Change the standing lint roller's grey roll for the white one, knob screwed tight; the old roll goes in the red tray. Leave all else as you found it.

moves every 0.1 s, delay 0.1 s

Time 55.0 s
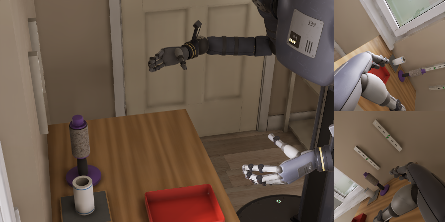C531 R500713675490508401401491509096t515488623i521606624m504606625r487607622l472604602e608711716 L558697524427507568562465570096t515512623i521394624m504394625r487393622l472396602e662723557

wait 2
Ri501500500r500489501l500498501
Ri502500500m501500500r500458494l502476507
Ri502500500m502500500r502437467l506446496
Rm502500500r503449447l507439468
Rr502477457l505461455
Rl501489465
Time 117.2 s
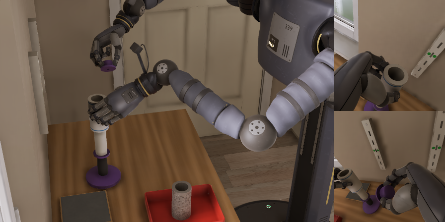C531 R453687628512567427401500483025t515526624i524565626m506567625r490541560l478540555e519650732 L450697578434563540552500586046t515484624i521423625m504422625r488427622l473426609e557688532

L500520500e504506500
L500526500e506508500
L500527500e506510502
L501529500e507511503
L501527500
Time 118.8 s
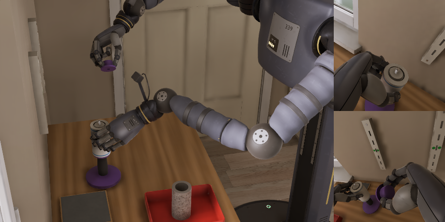C531 R453687628513567427402500483025t515526624i524565626m506567625r490541560l478540555e518650732 L451720578433563540552500586048t515485624i521422625m504422625r488427622l473426609e562696535

R498499489505489504500 Lt500502500i500498500m500498500r500497500l500497500
R498499486506485506500 L500500500t500503500i500497500m500496500r500496500l500496500
R498499484507483506500 Lt500504500i500496500m500496500r500495500l500495500
R498499483508482507500 L500501500t500505500i500495500m500495500r500489500l500491500
R499499482509482507500 L499513500501500502500
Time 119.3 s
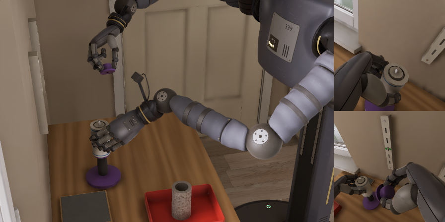C531 R452687622522575438408495461025t515526624i524565626m506567625r490541560l478540555e512651726 L451720578434563540552500586055t515489624i521419626m504418626r488423622l473422609e562696535

R499499481509482507500 L498527501502500503500e506509506
R499500481509482507500 L498537501503500504500l500497500e507512509
R498499482508482507500 L498541501503500504500e508514513
R499500482508481507500 L499540502502500503500e507514515
R500500482508481507500 L500535502501500503500e504511515
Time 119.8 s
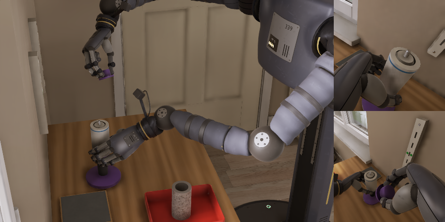C531 R451687613530587460427493432025t515526624i524565626m506567625r490541560l478540555e502653714 L449735578431558542552500586063t515492624i521415626m504415626r488414622l473413609e565702539

R500500482508482507500 L500530501t500499500
R499500483507483507500 L500523500
R500500489504489504500 L500513499
hold
hold
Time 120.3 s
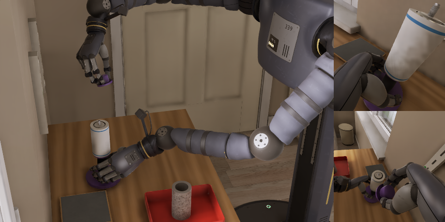C531 R451688605529594480452496412025t515526624i524565626m506567625r490541560l478540555e494653700 L449749579429556543552500586062t515492624i521415626m504415626r488414622l473412609e566705546

L501499501
hold
hold
R500500499
R500500499
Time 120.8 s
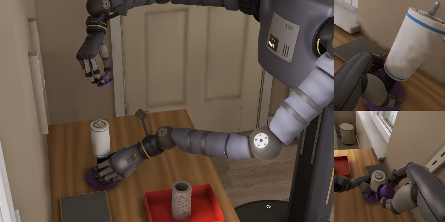C531 R451688606529594480452496412025t515526624i524565626m506567625r490541560l478540555e494653700 L449749579429556543552500586062t515492624i521415626m504415626r488414622l473412609e566706546

hold
R500500500
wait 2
R500500497500497501500 L500499500t500492500i500508500m500509500r500508500l500508500
R500501494500493503500e497498493 Lt500488500i500512500m500512500r500512500l500511500
R500502490501489504500 Lt500489500i500512500m500512500r500512500l499510500
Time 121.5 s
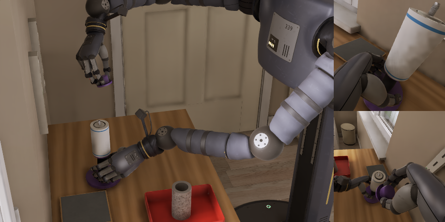C531 R451688605529594481455496411025t515526624i524565626m506567625r490541560l478540555e494653700 L449749579429556543552500586054t515488625i521419626m504419626r488418622l473418610e566706546

R500501488501487504500 Lt500490500i500513500m500513500r500513500l499510500
R500502486500485505500 Lt500490500i500513500m500513500r500513500l500511500
R500503485500484506500 Lt500490500i500506500m500508500r500511499l500511500
R500503484500483506500 Lt500490500i500506500m500500499l500505500
R500502484500483506500 Lt500490497i500506498m500505497r500502499l500506500
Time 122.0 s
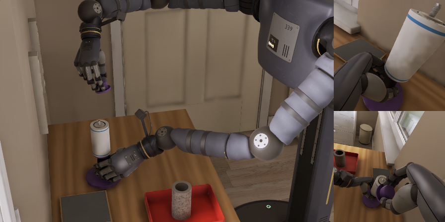C531 R451689598524597489480494402025t515526624i524565626m506567625r490541560l478540555e491654690 L449749578429556542551501586025t515474625i521435626m504433627r488436622l472434610e566706546

R501502484500483506500 Lt502475490i499515494m500510495r500504499
R501502485501482506500t499505499 Lt504463481i499522490m501515494r500507498
R500502485501482506500 Lt504462482
R501502484500483507500 Lt504462482i499523491m501516495r501507498l500502500
R501502484500483507500 L502499500501500500500
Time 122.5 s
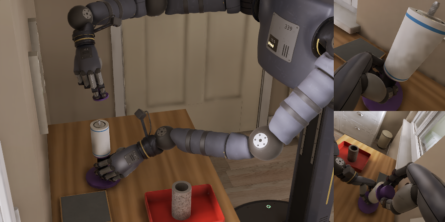C531 R450691590515599496514494401025t514526624i524565626m506567625r490541560l478540555e488654675 L449749579429556542552501586021t516471624i522438625m505433625r487436622l473439610e566705546

R501502485500483506500
R501502485500483506500e499492470 Li495519492m500516494r501507498
R501502485501483506500 Lt503464483i495517492m500515494
R500501486501485506500 L501501499t503465485i495517493m500514495r501506498
R500501488500487505500 L501503498t503467485i497517493
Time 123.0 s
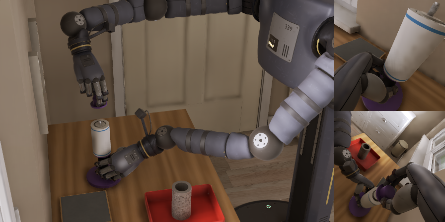C531 R450692581504600500547498412025t514526624i524565626m506567625r490541560l478540555e488651656 L449749579429556543552501585020t516472624i523440625m504434626r488436621l473440610e566706546

R501501492500490503500t502505499 L501505498t503467486i497516493
R500501494500493502500 L501507498t503468487i498516494m501513496r501504499
hold
hold
Rt500505499i500497499 L500507497t502469488i498515494m500512496
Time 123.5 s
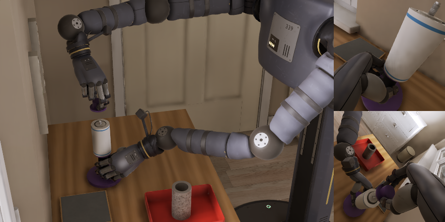C531 R450693579500600500556500417025t515526624i524565626m506567625r490541560l478540555e489650650 L449749580429556543552501585020t516472624i522440625m505435626r488437621l473441609e566706547

Lt502470488m500511496
Rl500501499 Lt501471488i498514494r500503499
R499501499t500506499m500497499r500500499 Lt501471489
hold
R499501499i499497499 Lt502466486i499516494m500512496
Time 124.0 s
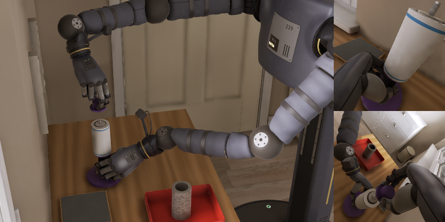C531 R450693579500600500556500417024t515526624i524565625m506567625r490541559l478541554e489650650 L449749580429556543552501585020t516472624i521440625m504435626r487437621l473441609e566706547

R498501499r500501499 Lt502465485
Li499517493m500513495
hold
R499501499
Rt501507498l501500499
R500506500
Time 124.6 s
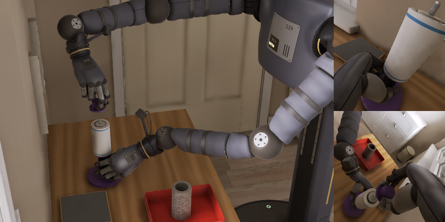C531 R450693579500600500556500417024t515526624i524565625m506567625r490542559l478541554e489650649 L449749580429556543552501585020t516472624i522440625m503435626r487437621l473441609e566706547

R501515502
R501522503t501508498i499496499m500496499r499500499
R500523502t502510498i499494499m500495499r499500498l500501499 Lt501466486i498516494m501512496l498500500
R499518500t502511498m500494498
R499512499r500501498l500501499
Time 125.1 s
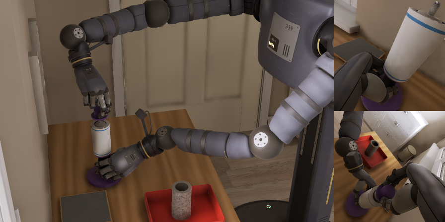C531 R450702580500600500556500417024t515527624i524565625m506567625r490542557l478541552e489655652 L449749580429556543552501585020t516472624i522440625m504435626r487437621l473441609e566706547

R499508499t501510498m500495498
R499508500t500508498i499496499m500496499l500500499
R499506500t500506499i499497499m500497499 Lt501467487i499515494
Rt500505499m500498499r500499501l500499501
R499501499t500504499i500498499r500499502l501499502
